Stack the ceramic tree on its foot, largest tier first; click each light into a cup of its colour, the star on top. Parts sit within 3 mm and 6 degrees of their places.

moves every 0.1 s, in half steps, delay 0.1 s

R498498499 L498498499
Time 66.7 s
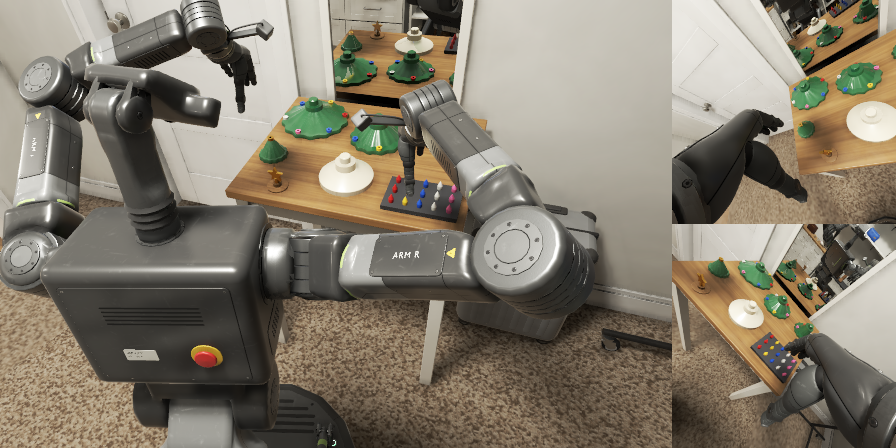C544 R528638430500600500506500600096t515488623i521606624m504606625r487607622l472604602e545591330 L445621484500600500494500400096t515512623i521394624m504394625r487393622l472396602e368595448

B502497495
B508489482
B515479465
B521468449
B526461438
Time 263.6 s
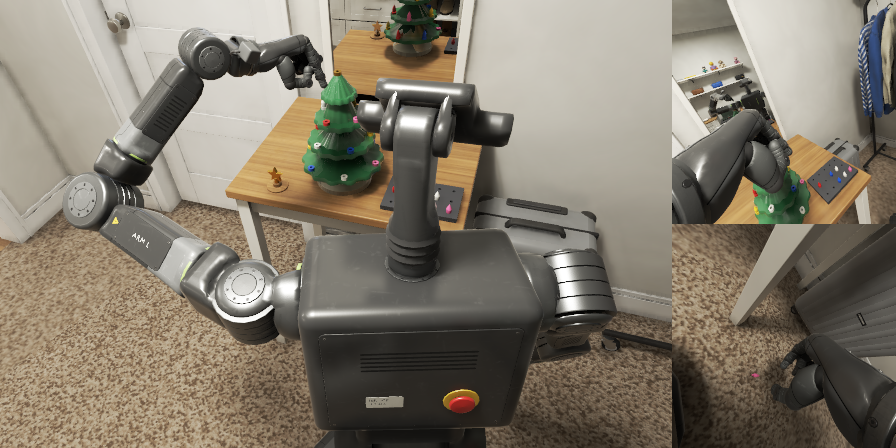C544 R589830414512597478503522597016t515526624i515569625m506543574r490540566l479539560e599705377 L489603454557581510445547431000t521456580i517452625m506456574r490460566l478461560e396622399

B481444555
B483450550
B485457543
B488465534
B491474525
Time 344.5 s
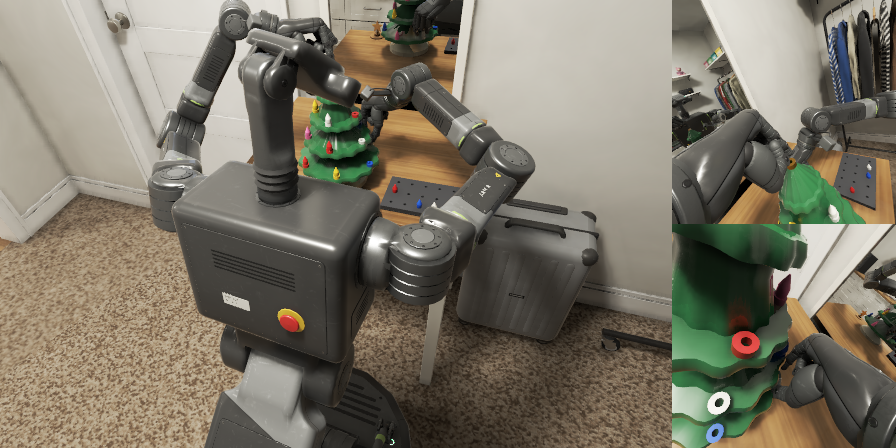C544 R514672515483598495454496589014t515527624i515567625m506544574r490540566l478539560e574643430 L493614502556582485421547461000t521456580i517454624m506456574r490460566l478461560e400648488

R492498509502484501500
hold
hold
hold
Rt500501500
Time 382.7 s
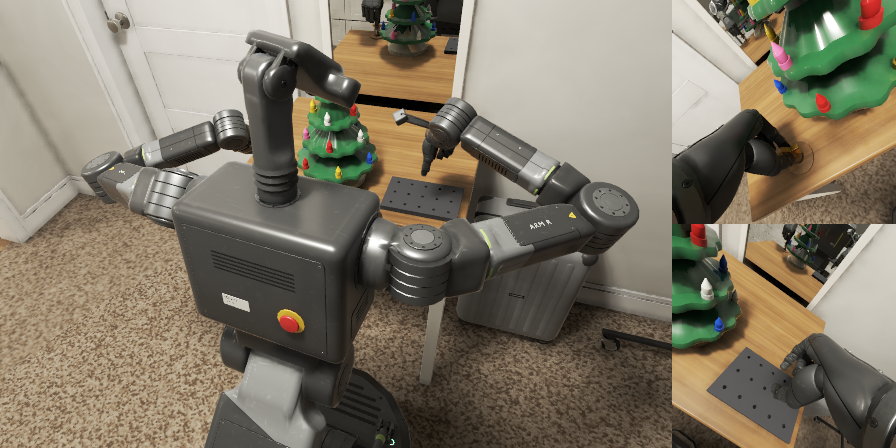C544 R545669473483599504524500597014t515527624i515567625m506543574r490540566l479539560e602638391 L450685496503600499462500407000t515464625i516445627m506457574r490460566l478461560e362656462

Lt502483493i503515493m500500497r500500497l501500497
L499496497t502480492i503516492m500500497
L499488497i502518493m500500497r500500497l501499497
L501480498t502483494m500500497r500500497
L501470498t503483494i502519492m500500497l501500498
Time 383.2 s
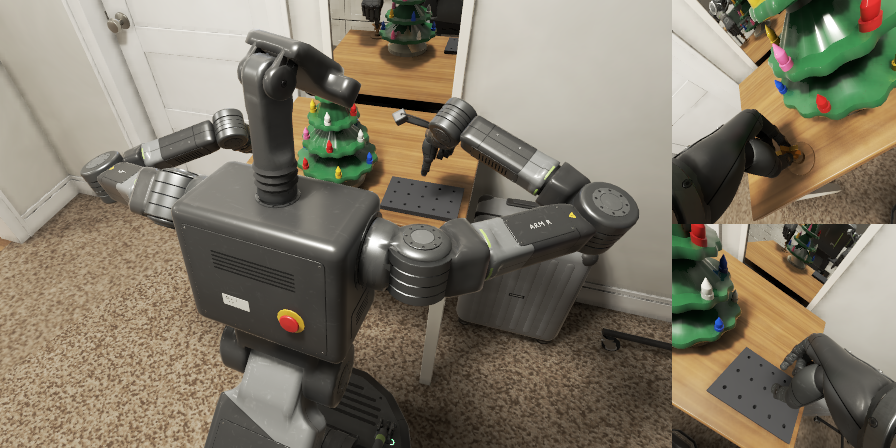C544 R545669473483599504524500597014t515527624i515567625m506543574r490540566l479539560e602638391 L450684495503600499462500407000t514461624i516444626m506456570r490460562l479460556e362656462

L504460500500502500500t504483494m500500497r500500497l500500498
L510444503500506500500
L517428507500514500500m500500497r500499497l500500498
L528414512500520500500
L538408515500524500500m500500497l500499498
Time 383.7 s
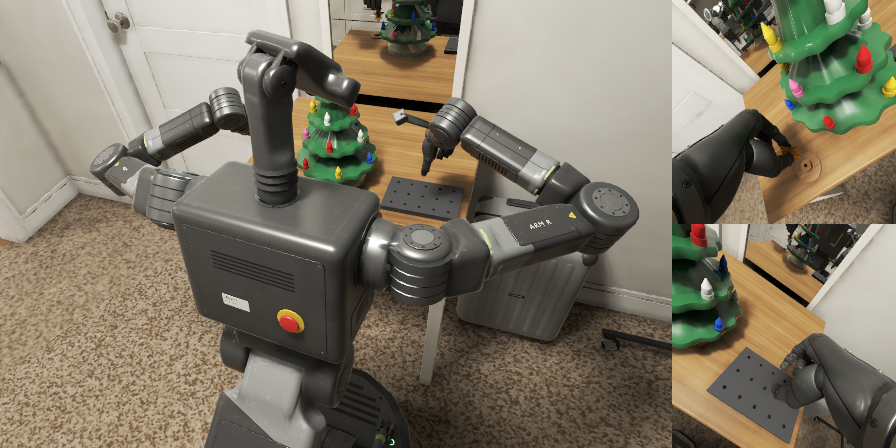C544 R545669473483599504524500597014t515527624i515567625m506543574r490540566l479539560e602638391 L452671497503600499456500410000t515462624i518445626m506456566r491460558l479460553e367654467

L545402519500528500500m500499498r499499499
L546404520500530500500
L548404521500532500500e567456552
L548404521500532500500t505482493m500499499r500499499l500499499e557440545
L546404520500532500500e552432537
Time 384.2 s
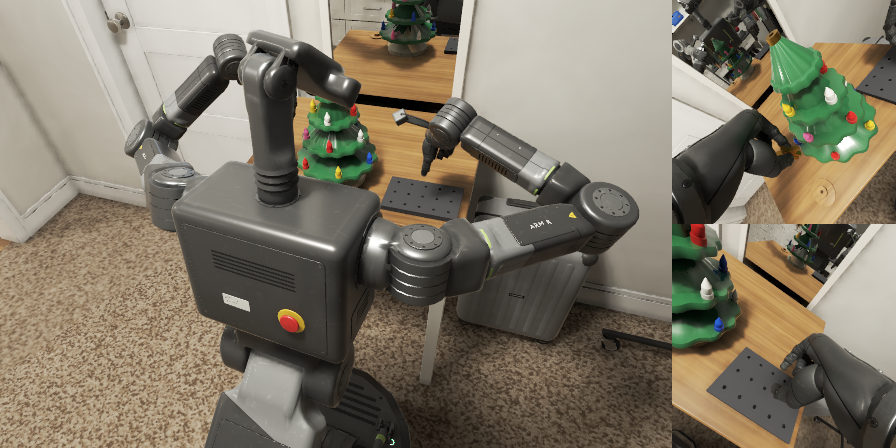C544 R545669473483599504524500597014t515527624i515567625m506543574r490540566l479539560e602639391 L465644503502600497432500426000t515462624i518445626m506455563r490458557l478459551e386645483

L546404520500532500500e554430531
L548406521501532498500e560436528
L548406521501532498500e563434523
L548408521501530498500e558428515
L547408518501526498500e559428509
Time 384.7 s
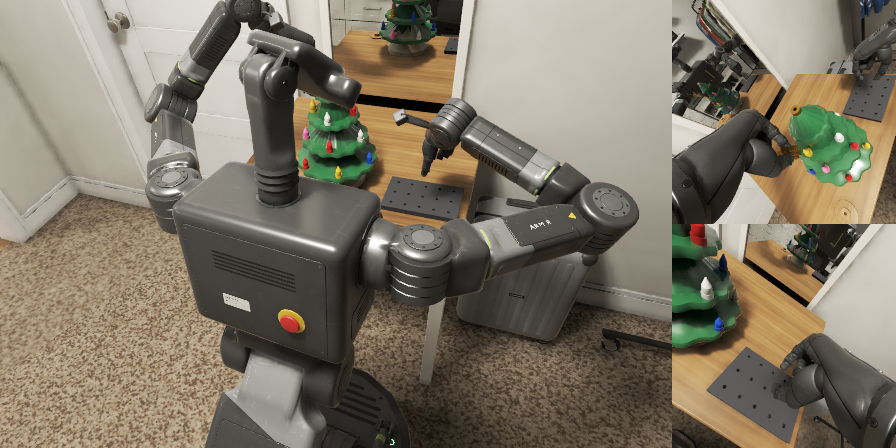C544 R545669473483599504524500597014t515527624i515567625m506543574r490540566l479539560e602639391 L478620509501600497414499449000t515462624i518445626m506455563r490458556l478458551e402627490

L543416513501522498500
L540432507500516500500
L537454500500512500500
L530474492t505482493r500499500
L520492486
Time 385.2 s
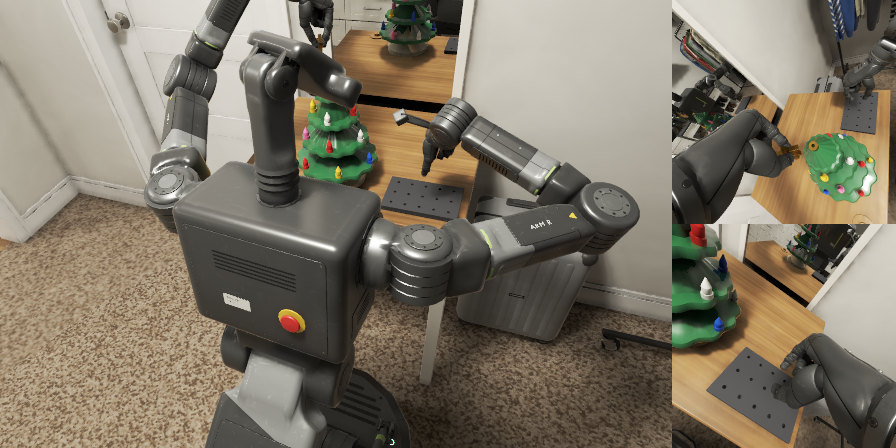C544 R545669473483598504524500597014t515527624i515567625m506543574r490540566l479539560e602639391 L487606511501600496408499461000t515462624i518445626m506455563r490458556l478458551e414616490

L509502484503500499500
hold
L498502496
hold
hold
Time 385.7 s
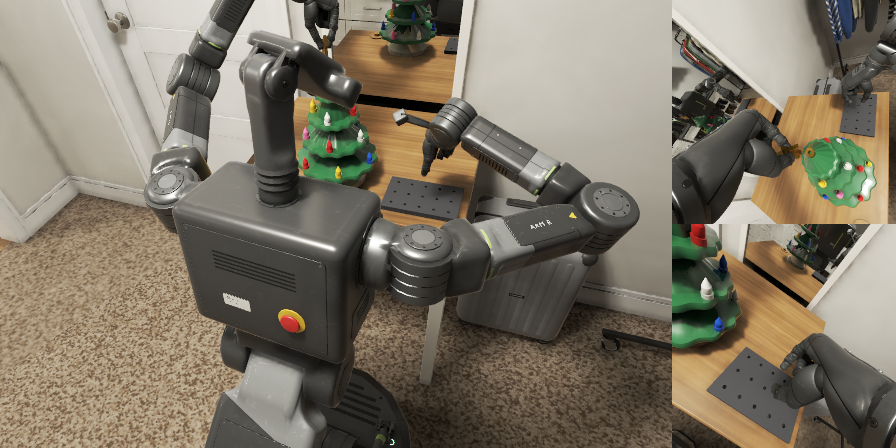C544 R545669473483598504524500597014t515527624i515567625m506543574r490540566l479539560e602639391 L489606509501600497408500461000t516462624i518445626m506455563r490457556l478458551e416615490

hold
Lt505482493
hold
hold
L502498489502500497500
L505500480502500492500
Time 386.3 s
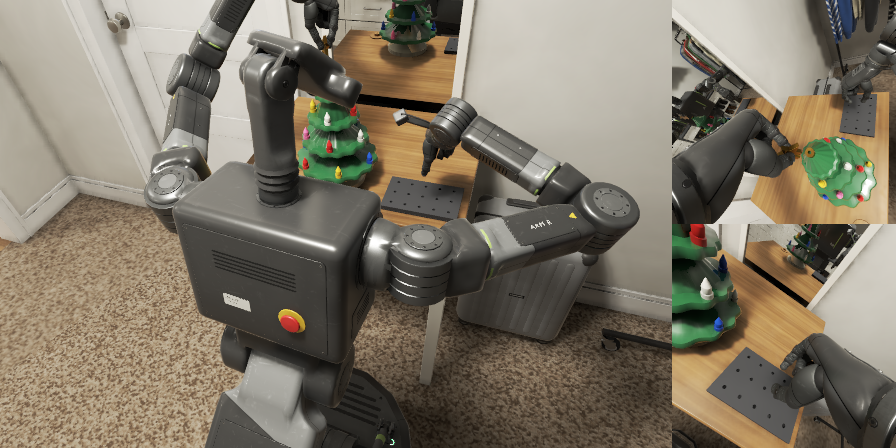C544 R545669473483598504524500597014t515527624i515567625m506543574r490540566l479539560e602639391 L489606509501600497408500461000t517462624i518445626m506455563r490457556l478458551e416615490

L505504475503500490500
L503506479505500491500
L502508485
L501508491
L500508496
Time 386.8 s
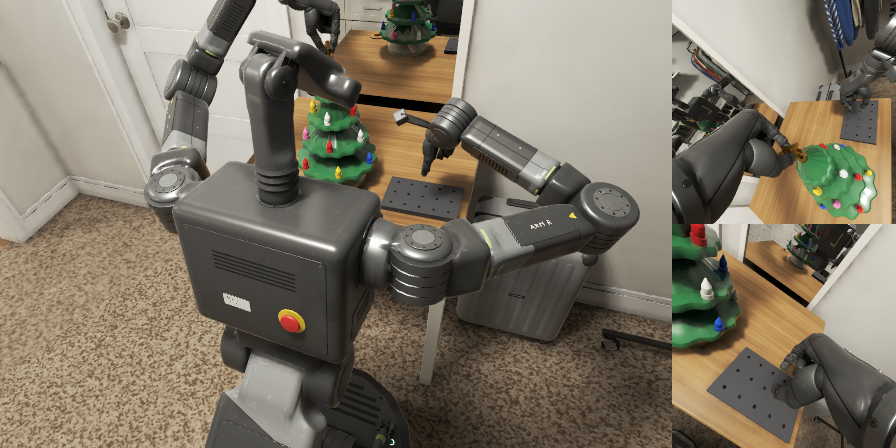C544 R545669473483598504524500597014t515527624i515567625m506543574r490540566l479539560e602639391 L491608504507600501408507461000t518462624i518445626m506455563r490457556l478458551e413619491

L499508497
L499510497
L499512497501500498500
hold
hold
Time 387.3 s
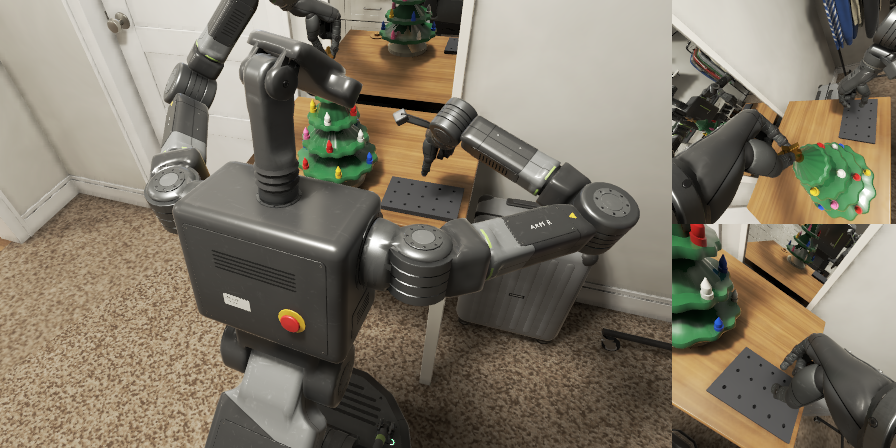C544 R545669473483598504524500597014t515527624i515567625m506543574r490540566l479539560e602639391 L491611504508600501408507461000t517462624i518445626m506455563r490457556l478458551e412621491

hold
L498500499t504476490i503524489
L498502499t504475489i503526488
L498506499t505474489
L498512499
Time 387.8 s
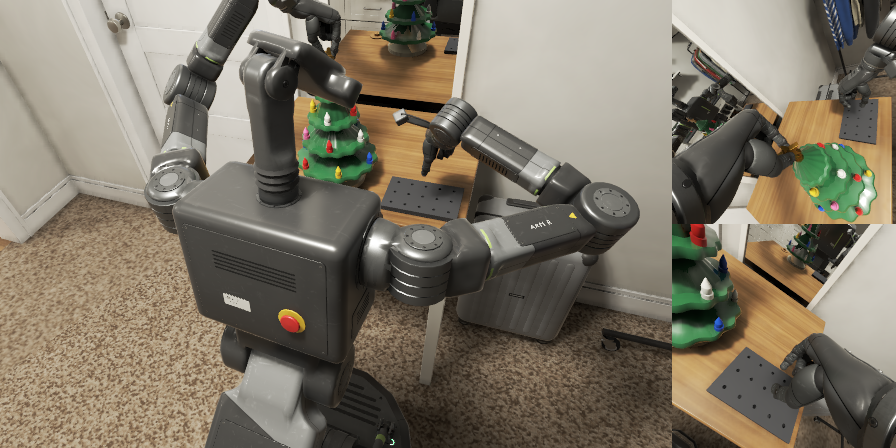C544 R545669473483598504524500597014t515527624i515567625m506543574r490540566l479539560e602639391 L491611504508600501408508461000t517462624i516445626m506455563r490457556l478458551e412622491

L498518499
L498520499
L500520500
Lt501476489i505527487
L500512500
L500504500
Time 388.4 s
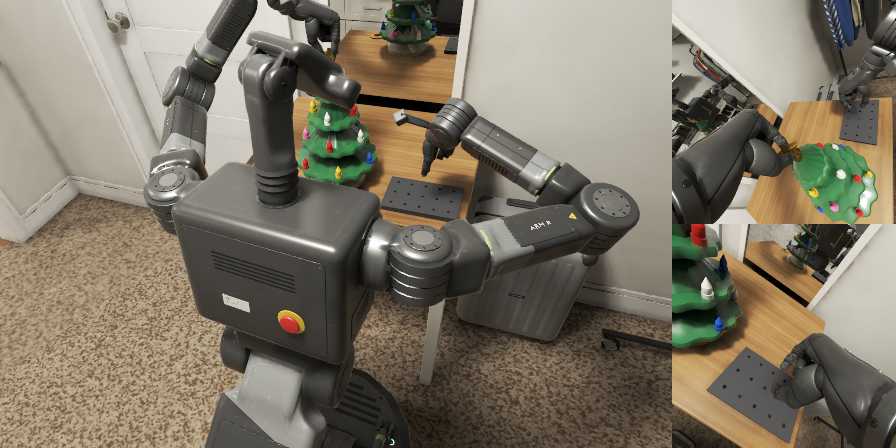C544 R545669473483598504524500597014t515527624i515567625m506543574r490540566l479539560e602639391 L491612504509600501408509461000t517461624i516445626m506455563r490457556l478458551e411623491

L500502500
hold
hold
L498500499t501481492i504521491
L500498500t500493498i501507498
Lt500501500i500499500
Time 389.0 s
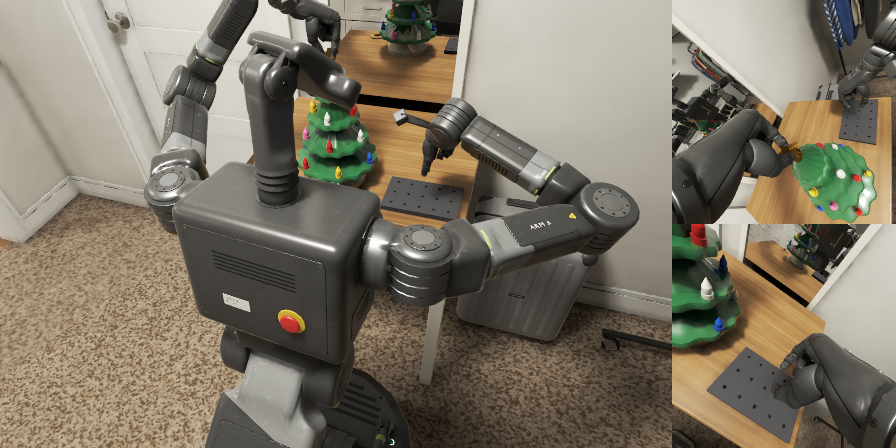C544 R545669473483598504524500597014t515527624i515567625m506543574r490540566l479539560e602639391 L491611504508600501408508461000t517462624i516445626m506455563r490457556l478458551e412622491

Lt500501500
Lt500501500i500498500
L499498497t500502500i500498500
L498486499t500505499i499493499m500500502r500501501l500501501
L498474499t499512499i499489499m500499504r500500503
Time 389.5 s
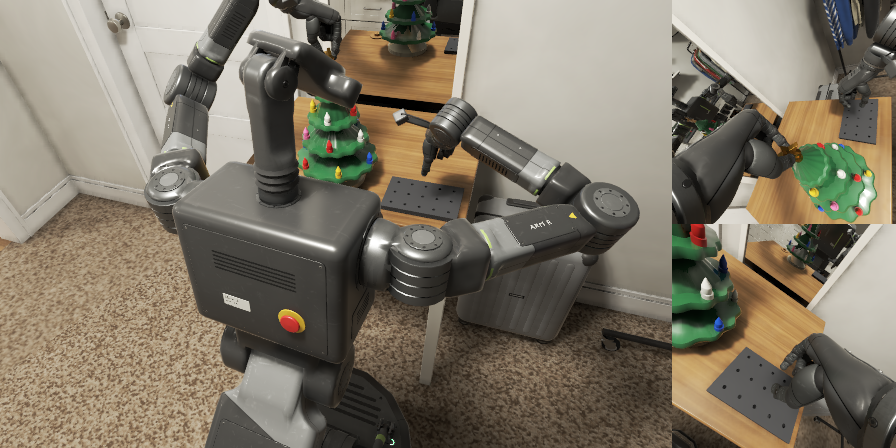C544 R545669473483598504524500597014t515527624i515567625m506543574r490540566l479539560e602639391 L491611504508600501408508461002t516465625i516442626m506455563r490457556l478458551e412621491

L499466497t499512500i499488500m500501505r500501504l501502505
L497466498t499508500i500492500m500502508r500502507l501501504
L488466509i500497500m500503505l501502504
L479468525m500501504r500501504l501502503
L465474544m500500502l500501503
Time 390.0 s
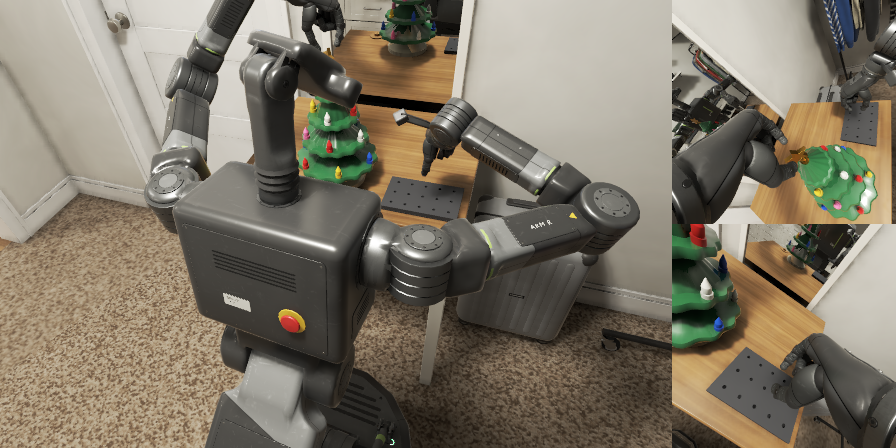C544 R545669473483598504524500597014t515527624i515567625m506543574r490540566l479539560e602639391 L491604505508600501408508461018t515477624i515430626m506457571r490460563l479461556e414617491

L451484562t500500501m500500502r500500502l500500502
L441492574m500500502
L437498581l500499501
L440500576
L449500565
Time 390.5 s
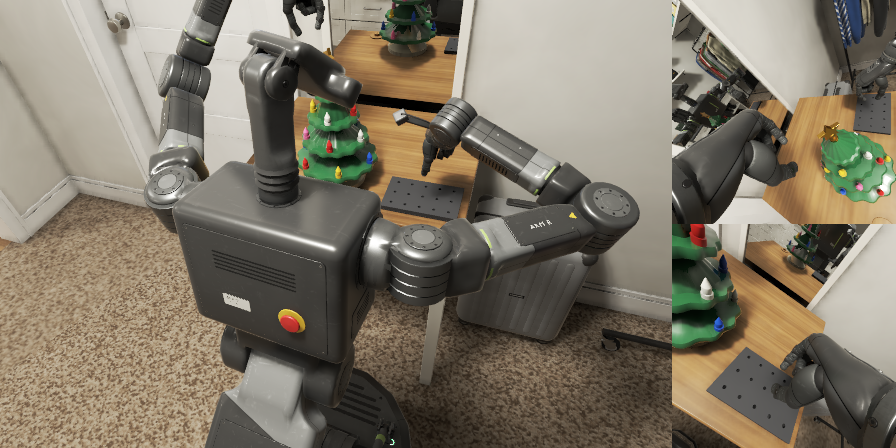C544 R545669473483598504524500597014t515527624i515567625m506543574r490540566l479539560e602639391 L479601521508600500408508461018t515477625i515430626m507457574r490460566l479461559e411615490

L460498549
L474498533
L487498515
L495498504
hold
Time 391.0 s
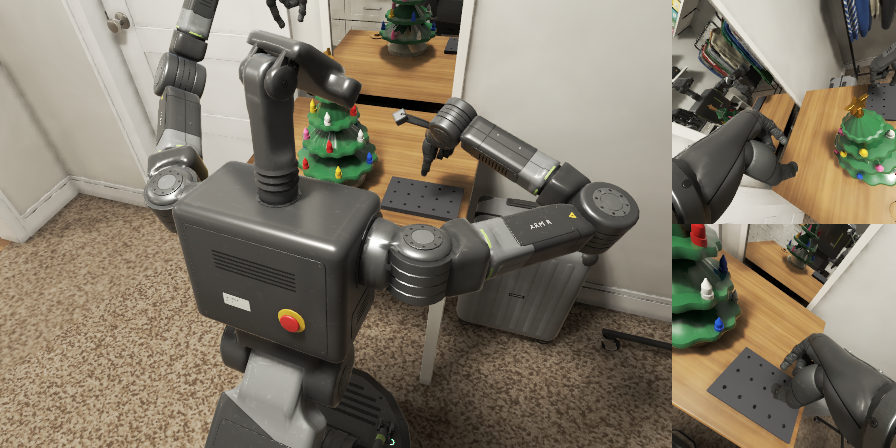C544 R545669473483598504524500597014t515527624i515567625m506543574r490540566l479539560e602639391 L470601533508600500408508461018t515477625i515430626m507457574r490460566l478461559e409613489

hold
hold
hold
hold
hold
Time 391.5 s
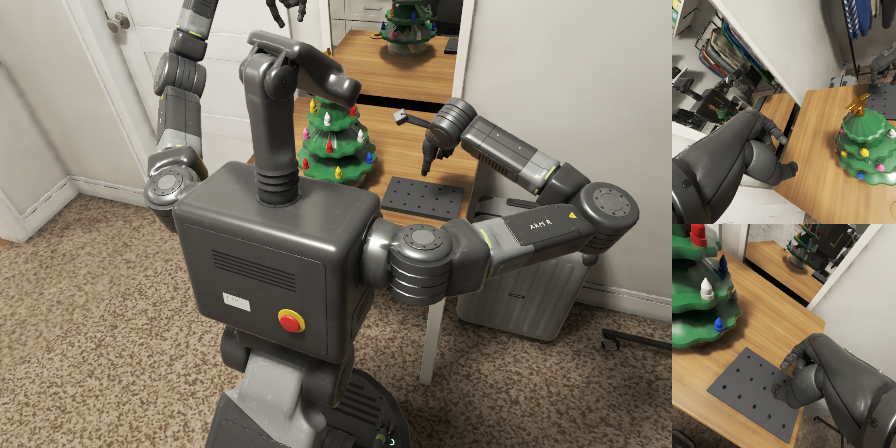C544 R545669473483598504524500597014t515527624i515567625m506543574r490540566l479539560e602639391 L469601533508600501408508461018t515477625i515430626m507457574r490460566l478461559e409613489

hold
hold
hold
hold
hold
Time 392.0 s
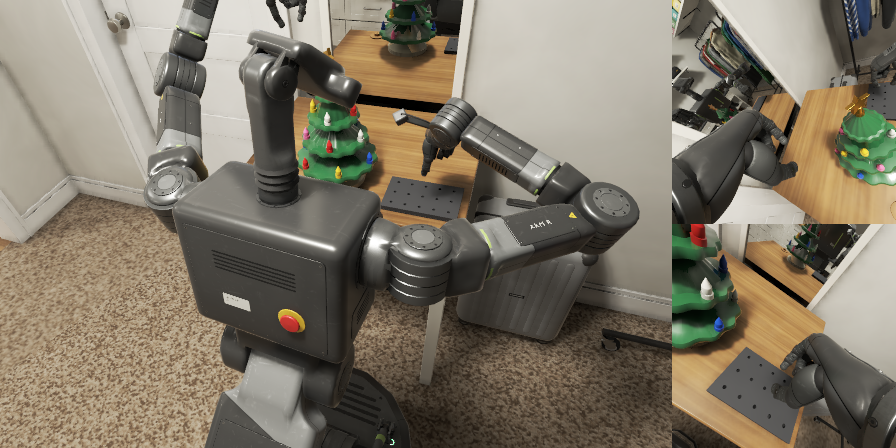C544 R545669473483598504524500597014t515527624i515567625m506543574r490540566l479539560e602639391 L469601533508600501408508461018t515477625i515430626m507457574r490460566l478461559e409613489

done
